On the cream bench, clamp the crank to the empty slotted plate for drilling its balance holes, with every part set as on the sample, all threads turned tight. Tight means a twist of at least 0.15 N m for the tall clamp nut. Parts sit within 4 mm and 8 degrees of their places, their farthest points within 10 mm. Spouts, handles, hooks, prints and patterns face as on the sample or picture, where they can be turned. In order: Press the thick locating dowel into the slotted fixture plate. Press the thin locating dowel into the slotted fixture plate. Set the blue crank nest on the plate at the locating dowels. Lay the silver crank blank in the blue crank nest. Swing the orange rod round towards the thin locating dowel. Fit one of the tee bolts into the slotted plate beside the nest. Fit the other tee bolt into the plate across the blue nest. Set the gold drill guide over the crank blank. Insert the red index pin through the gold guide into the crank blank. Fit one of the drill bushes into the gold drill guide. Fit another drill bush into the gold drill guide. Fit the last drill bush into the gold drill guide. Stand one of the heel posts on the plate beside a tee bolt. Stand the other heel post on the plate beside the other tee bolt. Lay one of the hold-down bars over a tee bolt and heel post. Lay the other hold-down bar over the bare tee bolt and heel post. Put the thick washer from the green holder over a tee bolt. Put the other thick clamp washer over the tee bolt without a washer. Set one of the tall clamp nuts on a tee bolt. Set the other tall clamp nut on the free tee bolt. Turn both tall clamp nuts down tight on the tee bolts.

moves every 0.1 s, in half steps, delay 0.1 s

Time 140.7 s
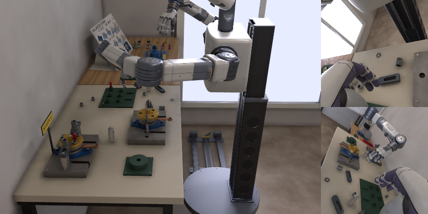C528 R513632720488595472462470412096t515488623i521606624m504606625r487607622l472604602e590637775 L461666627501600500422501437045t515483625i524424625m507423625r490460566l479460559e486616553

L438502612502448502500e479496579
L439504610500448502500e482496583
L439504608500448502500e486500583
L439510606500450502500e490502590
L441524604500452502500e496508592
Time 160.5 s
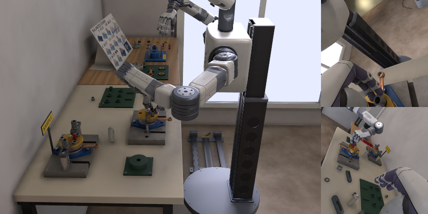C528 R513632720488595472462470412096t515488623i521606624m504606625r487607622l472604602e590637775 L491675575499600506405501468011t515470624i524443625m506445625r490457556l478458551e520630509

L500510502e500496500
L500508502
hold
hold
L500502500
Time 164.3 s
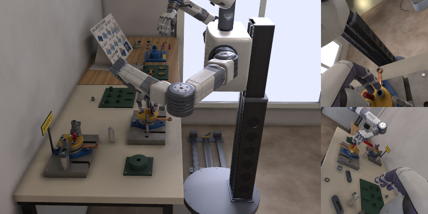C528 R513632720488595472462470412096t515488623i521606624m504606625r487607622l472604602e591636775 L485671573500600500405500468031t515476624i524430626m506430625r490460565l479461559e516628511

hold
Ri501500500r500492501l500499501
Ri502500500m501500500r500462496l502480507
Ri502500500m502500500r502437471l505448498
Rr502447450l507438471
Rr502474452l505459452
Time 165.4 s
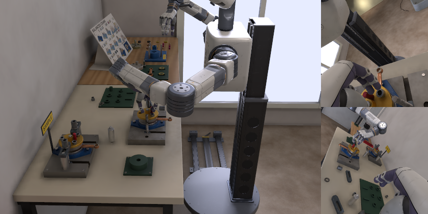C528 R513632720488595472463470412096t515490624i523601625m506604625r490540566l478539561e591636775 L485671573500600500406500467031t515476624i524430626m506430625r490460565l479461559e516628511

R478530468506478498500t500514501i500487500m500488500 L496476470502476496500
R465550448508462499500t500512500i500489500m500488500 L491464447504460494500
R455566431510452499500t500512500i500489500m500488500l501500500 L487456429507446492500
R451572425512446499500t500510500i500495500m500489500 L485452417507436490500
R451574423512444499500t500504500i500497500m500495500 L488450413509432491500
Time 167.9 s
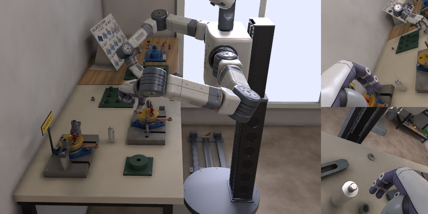C528 R478692666500600500584500445041t515519624i524575625m506576625r490540566l478539560e501619737 L476632509484595527549531418031t515476624i524430626m506430625r490460565l479461559e564624495

R498528498t500503500i500495500m500496500
R500516500t500503500i500495500m500496500
R500506500t500503500i500495500m500496500
Rt500504500i500495500m500496500
Rt500504500i500495500m500496500
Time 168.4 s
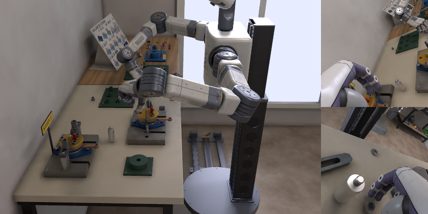C528 R478696665500600500584500445029t515524624i524567625m506569625r490540566l478539560e500621737 L476632509484595527548531418031t515476624i524430626m506430625r490460565l479461559e564624495

Rt500504500i500495500m500496500
Rt500504500i500495500m500496500
Rt500504500i500495500m500496500
Rt500504500i500495500m500496500
Rt500504500i500495500m500496500
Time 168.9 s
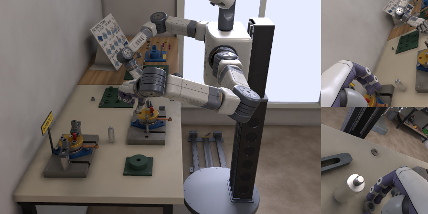C528 R478696665500600500584500445016t515530624i524559626m506562625r490540566l478539560e500621737 L476632509484595527548531418031t515476624i524430626m506430625r490460565l479461559e564624495

Rt500502500m500496500
Rt500499500i500500499m500496501
Rm500496500
Ri500501500m500495500
Rm500494500
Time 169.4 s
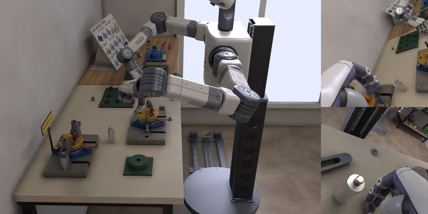C528 R478696665500600500584500445014t515529625i524559625m506557626r490540566l478539560e500621737 L476632509484595527548531418031t515476624i524430626m506430625r490460565l479461559e564624495

Rt500503499m500499499
Rt500509498i499498499m500499498r500500499l501500499
Rt500513497i499496498m500498498r500500497l501500497
Rt500510498m500496498
Rt500508498m500494498r500500497l501500497
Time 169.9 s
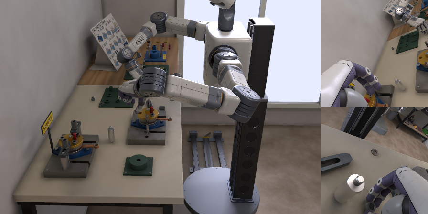C528 R478696665500600500584500445011t515532624i523559625m506557625r490540564l479539558e500621737 L476632509484595527548531418031t515476624i524430626m506430625r490460565l479461559e564624495

Rr500500497l501500497
Rr500500497
Rr500500497l500500498
Rr500500497l500500498
hold
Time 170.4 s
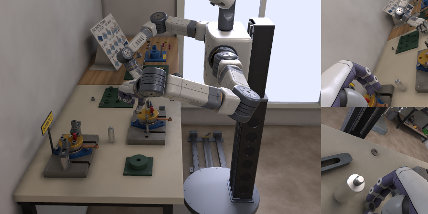C528 R478696665500600500584500445011t515531624i523558625m506557626r490540560l479540554e500621737 L476632509484595527548531418031t515476624i524430626m506430625r490460565l479461559e564624495

R500494500r500501498l500501498
R500486500
R502466494e502476500
R503446486m499494497r499501499l500501499e500468496
R504424474e499460490
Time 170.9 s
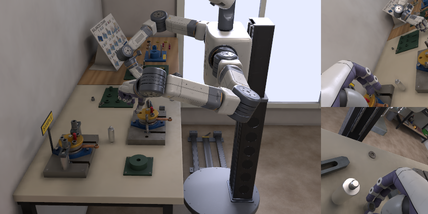C528 R478690664500600500584500445011t515531624i523558625m506557626r490541558l479541552e501618737 L476632509484595527548531418031t515476624i524430626m506430625r490460565l479461559e564624495

R504408464e499458488
R507402454498500500500r500501499l500501499e495456480
R510408445e492454469
R513432429498498500500e483464453
R516456409e476476438
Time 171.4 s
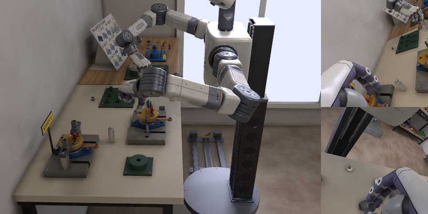C528 R480668652499600499584500446011t515531624i523558625m506557625r490542556l478542551e499607730 L476631509484595527548531418031t515476624i524430626m506430625r490460565l479461559e564624495

R519480395e471488426
R518492387498500500500e470496416
R520500383e472504412
R520500383496498502500e474520412
R522500383t500510497m500494497r500501499e478528410
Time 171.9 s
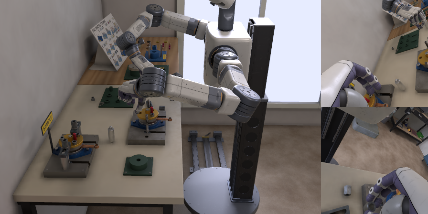C528 R485665623499600498585499447011t515531624i523558625m506557625r490542556l478542551e491606708 L476632509484595527548531418031t515476624i524430626m506430625r490460565l479461559e564624495

R520502385t500511497i499496499m500493497e482538409
R519508389498500500500t500512497e488536407
R519516393496498502500e492548407
R516526409e497562422
R513536425i500495498e502556434
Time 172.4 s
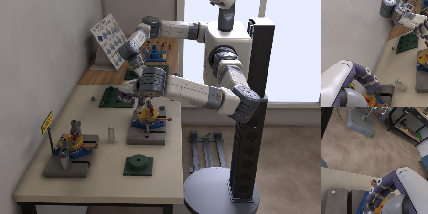C528 R490668595499600496585499448011t515532624i523559625m506557625r490543555l478542551e488618684 L476632509484595527548531418031t515476624i524430626m506430625r490460565l479461559e564624495

R507534452t500509498i500496499
R504524474t499508498i500497499m500494497
hold
Ri499498499
R500500502
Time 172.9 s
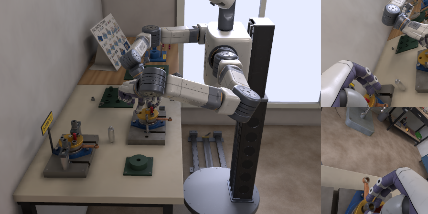C528 R491673588498600496585499448011t515531625i524558625m506557625r490543555l478542551e489623678 L476632509484595527548531418031t515476624i524430626m506430625r490460565l479461559e564624495

hold
hold
R500502498
R500506496504500500500
R500510496
R500510498
